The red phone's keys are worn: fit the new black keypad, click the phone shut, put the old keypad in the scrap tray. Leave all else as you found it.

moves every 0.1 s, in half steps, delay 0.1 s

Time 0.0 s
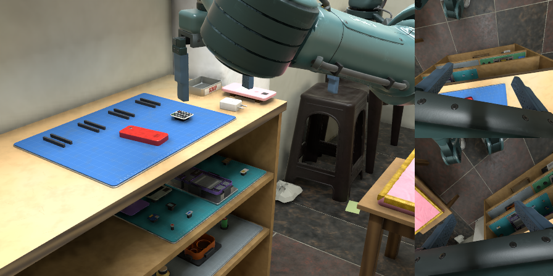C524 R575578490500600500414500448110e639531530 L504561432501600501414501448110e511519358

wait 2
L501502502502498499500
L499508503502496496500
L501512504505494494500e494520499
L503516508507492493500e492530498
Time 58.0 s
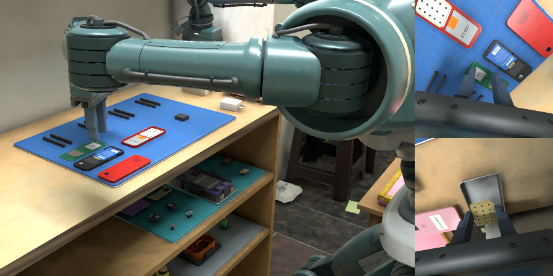C524 R494598587505599509420499560040e562538557 L437602480501600501462501408031e462542410

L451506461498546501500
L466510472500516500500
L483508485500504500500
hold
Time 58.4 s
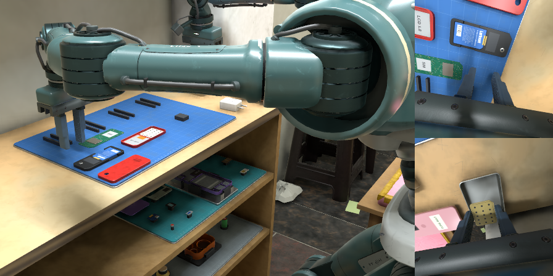C524 R494598587505599509420499560040e562538557 L429604474501600500443501418031e461544406

hold
hold
L504498527
L507498553
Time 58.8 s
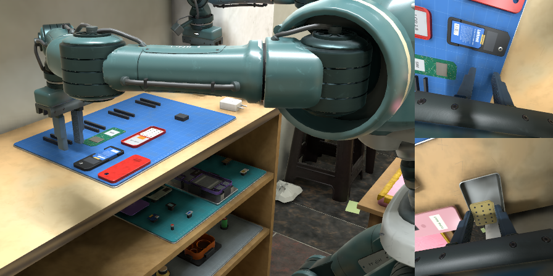C524 R494598587505599509420499560040e562538557 L429604476501600500443501418031e462544409

L511498558501498502500
L509498545
L504498527
L501500509
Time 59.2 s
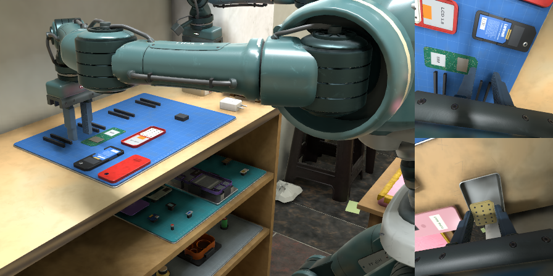C524 R494598587505599509420499560040e562538557 L431603486500600501444501417031e464544418

hold
hold
hold
hold
L512500518
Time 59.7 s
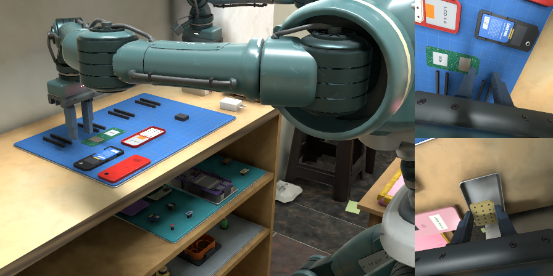C524 R494598587505599509420499560040e562538557 L431603486500600501444501417031e464544418

Re500502500 L523500537e510494532
L527500542
L521498534
L512498518
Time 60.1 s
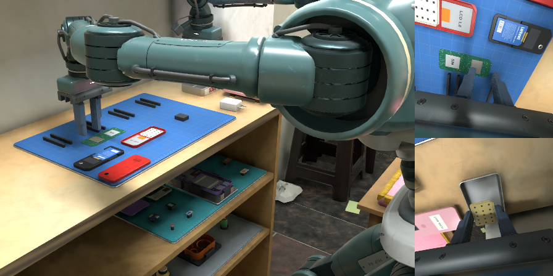C524 R494598587505599509420499560040e562538557 L436603493500600501444501417031e466544425

L503500505
hold
hold
hold
L500520500499500498500
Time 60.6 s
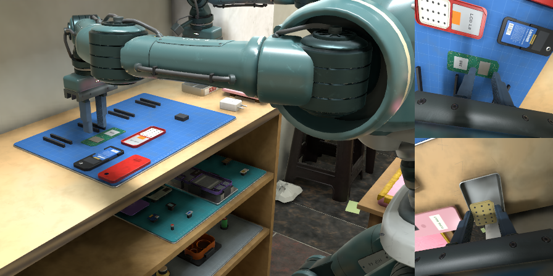C524 R494598587505599509420499560040e562538557 L437603494500600501444501417031e466544425

L500536500
L500534500
L500518500
L502510499
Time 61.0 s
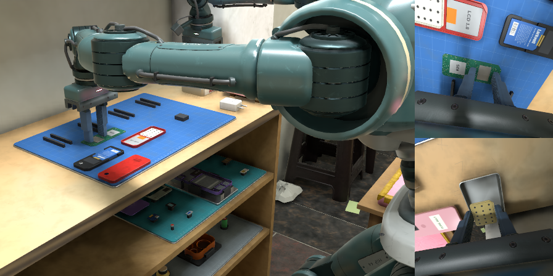C524 R494598587505599509420499560040e562538557 L437609494501600500444501417031e467547426

L500506500500500500487
L502502499
hold
hold
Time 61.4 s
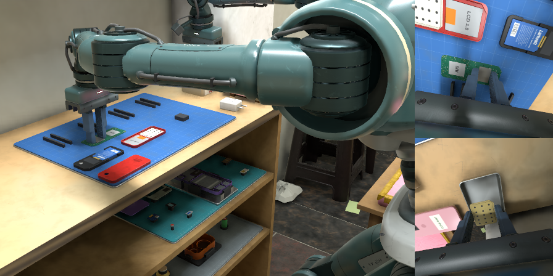C524 R494598587505599509420499560040e562538557 L437610494501600500444501417021e467547426

hold
L506480498
L519462499
L552462501
L585478500e489480469
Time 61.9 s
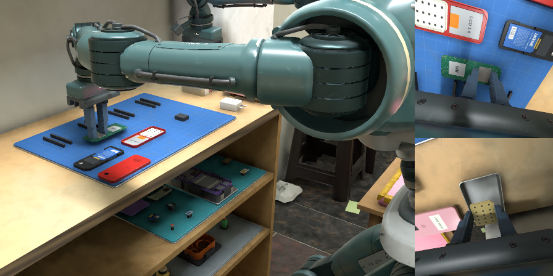C524 R494598587505599509420499560040e562538557 L440605494501600500444501417021e465544423

L592494500e492488474
L582506500e495496486
L553518500
L524522500
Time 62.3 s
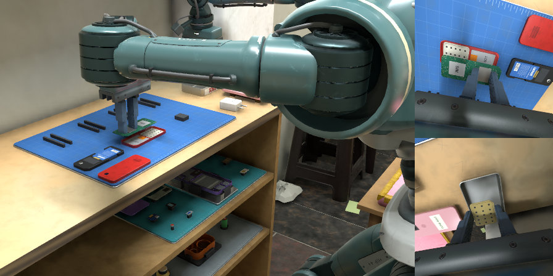C524 R494598587505599509420499560040e562538557 L458604493500600500444500417021e464543419

L507518500
L500510500502502499500
L500504500
hold
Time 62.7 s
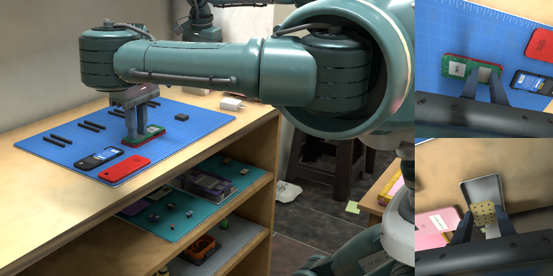C524 R494598587505599509420499560040e562538557 L460608493501600500444501417021e464545419

hold
L497502499
L496502498499500503500
L497504499
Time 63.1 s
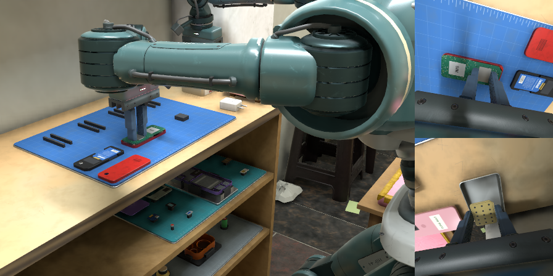C524 R494598587505599509420499560040e562538557 L460608493500600500444500417021e464545418

L498504501
L500506500
L500506500
hold
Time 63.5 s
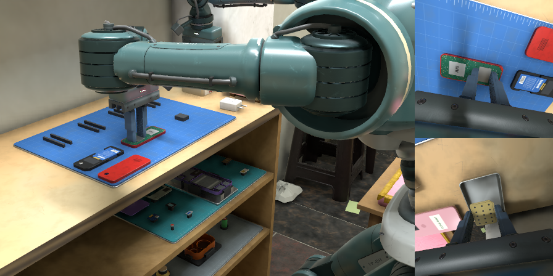C524 R494598587505599509420499560040e562538557 L460609493500600500444500417021e464545419

L500502500500500500510
L500502500500500500504
hold
hold
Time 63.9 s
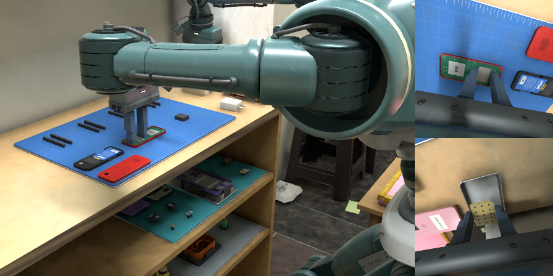C524 R494598587505599509420499560040e562538557 L460609493500600500444500417025e464545419

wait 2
L499496498
L499488498500496500500
L498474497500480500500
L494464492500460500528
L484470477500436500500e493480478
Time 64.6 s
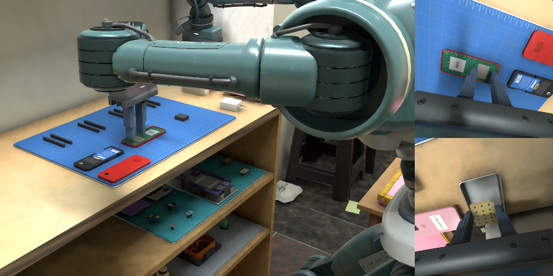C524 R494598587505599509420499560040e562538557 L459604492500600500457500410027e464543417

L474482462500418500500e492482464
L467492455500410500500e491494458
Re500500500 L467498452502408499500e492498457
L468500454502410499500e493496458
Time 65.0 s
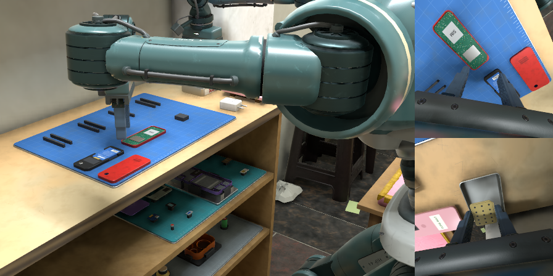C524 R494598587505599509420499560040e562538557 L452601483500600500522500402053e462541408

L468500454500410500500e495500460
L470498455500414500500e497500461
L473502460500424500500e498500465
L476508465500450500500e500502471
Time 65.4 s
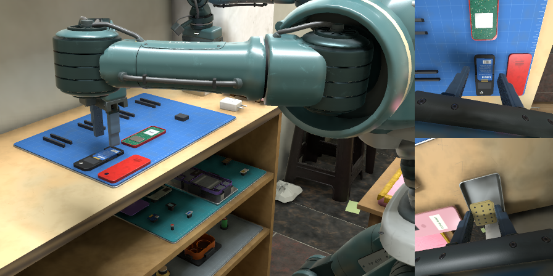C524 R494598587505599509420499560040e562537557 L445602474500600501576500435053e461541400

L482510474500478500500e500502478
L490506485500492500500
L497502495
hold
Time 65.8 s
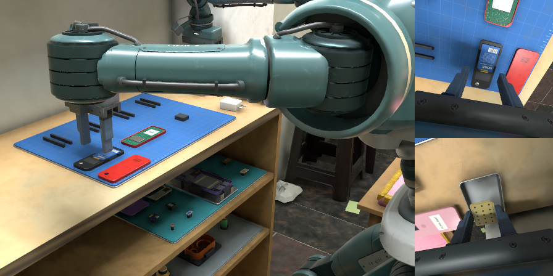C524 R494598587505599509420499560040e562537557 L443603470500600501583500444053e461541397

hold
L500518500499502498500
L502534499
L501530497498502501500
L501516497
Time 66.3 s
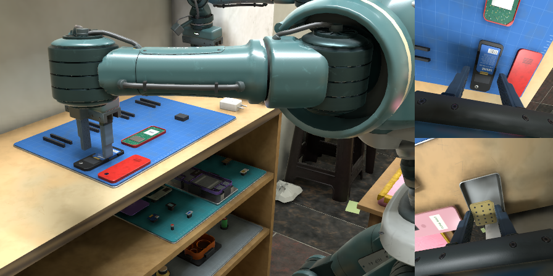C524 R494598587505599509420499560040e562537557 L443608470501600500582499443053e461543397

L503508501
L501506502500500500460
L501502502500500500460
L501500502500500500460
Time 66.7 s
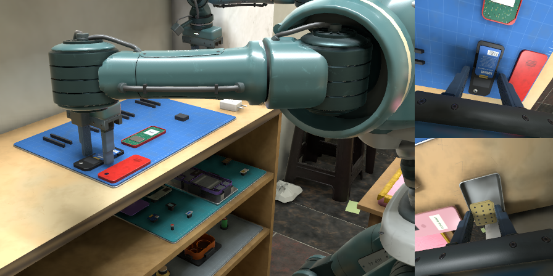C524 R494598587505599509420499560040e562537557 L443609470500600500582500443045e461544397

L501500502500500500460
L500500500500500500490
L500500500502500499490
L500500500502500499490
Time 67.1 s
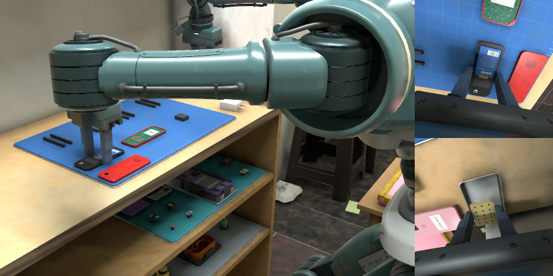C524 R494598587505599509420499560040e562537557 L443609470500600500582500443042e461544397

L500500500500500500500
hold
hold
L502480503
L507462514
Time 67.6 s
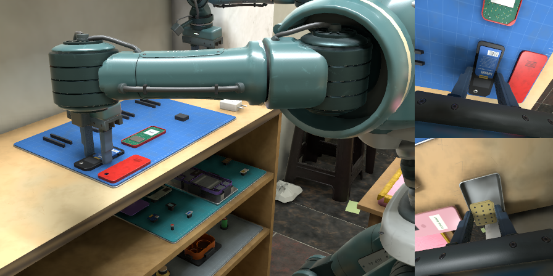C524 R494598587505599509420499560040e562537557 L443609470501600500582499443042e461544397

L525464541
Re500502500 L545478569e503486558
L556490585e508490572
L560498588e512500579
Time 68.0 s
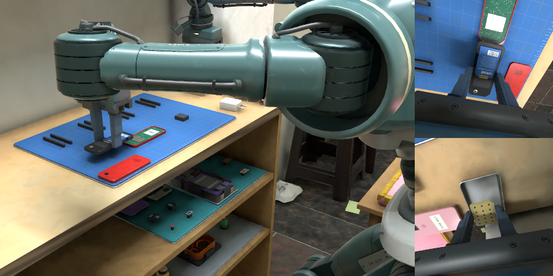C524 R494598587506599509420499560040e562538557 L450602481501600500582500443042e462541409

L554504579502498499500e515506572
L541510564e515506558
L524518539
L511522517
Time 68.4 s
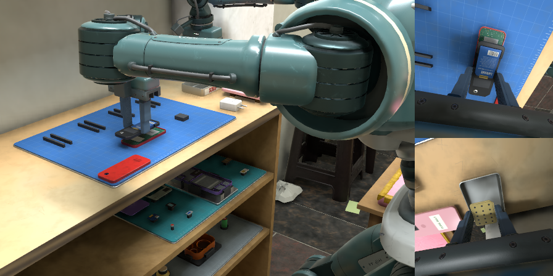C524 R494598587506599509420499560040e562538557 L461604496501600500582499443042e465542422

L502518503
L500510500
hold
hold
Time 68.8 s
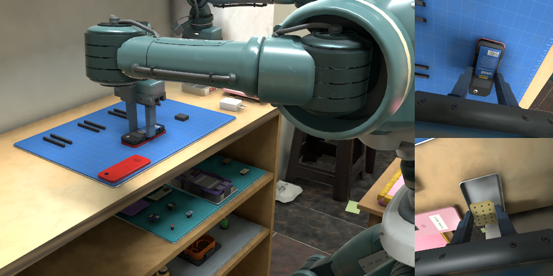C524 R494598587505599509420499560040e562538557 L462607497501600501582499443042e465544422

hold
L502502499499502503500
L503504501498502504500
L501504502499500503500
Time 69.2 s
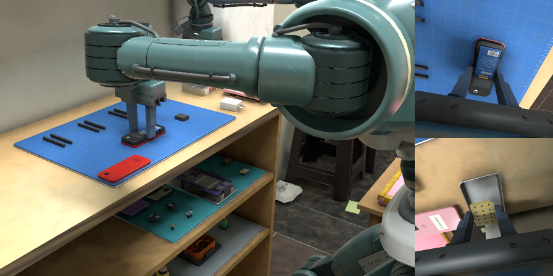C524 R494598587505599509420499560040e562538557 L462608497500600500582500443042e465544423

L500504500
L499504498
L499504498500500500510
L500504500500500500508
